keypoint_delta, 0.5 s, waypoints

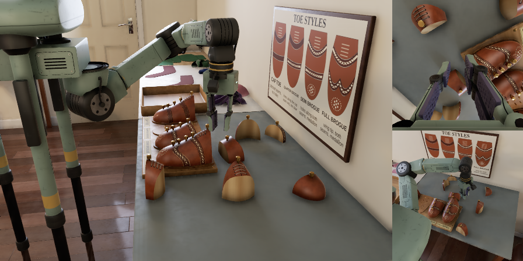R 62 340 857, 0 100 1, -94 -1 34, 26. Base. Camera 1312, -1 39 92, 100 1 0

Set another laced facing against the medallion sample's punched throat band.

R542517413503500521499500478 B500500500
